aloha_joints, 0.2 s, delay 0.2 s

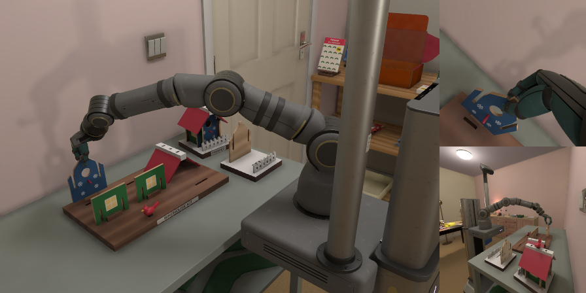R joints -31 57 0 49 -33 41 51, 650 296 159, 10 0 -100, 99 -1 10, 1, tips 13 33 105, 18 47 105, 4 47 103. Torso joints 574. Base. Camera -310 777 688, 60 -66 -45, -75 -66 -3
[-0.547, 0.994, 0.000, 0.860, -0.583, 0.711, 0.896, 0.01, 0.013, 0.033, 0.105, 0.018, 0.047, 0.105, 0.004, 0.047, 0.103, 0.574, 0.000, 0.000, 0.000]

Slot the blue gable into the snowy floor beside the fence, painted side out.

[-0.440, 0.663, 0.024, 1.222, -0.548, 0.645, 0.798, 0.00, 0.013, 0.049, 0.098, 0.017, 0.040, 0.102, 0.004, 0.039, 0.100, 0.574, 0.000, 0.000, 0.000]
